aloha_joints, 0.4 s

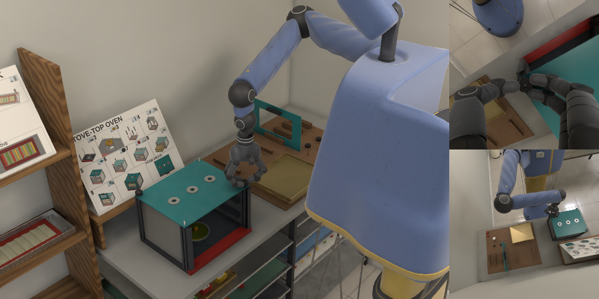R joints 91 20 -110 123 -73 -10 135, 542 0 224, 0 0 -100, 56 83 0, 15, tips 0 -19 158, 15 19 161, -15 18 160. Torso joints 907. Base. Camera -582 1252 1440, 59 -60 -54, -72 -69 -2
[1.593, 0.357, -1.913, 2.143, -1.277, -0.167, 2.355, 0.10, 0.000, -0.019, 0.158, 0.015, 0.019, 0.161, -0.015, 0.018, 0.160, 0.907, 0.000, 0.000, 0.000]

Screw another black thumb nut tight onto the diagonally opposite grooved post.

[1.565, 0.359, -1.878, 2.142, -1.318, -0.170, 2.843, 0.00, 0.000, -0.003, 0.148, 0.015, 0.001, 0.151, -0.015, 0.002, 0.151, 0.906, 0.000, 0.000, 0.000]
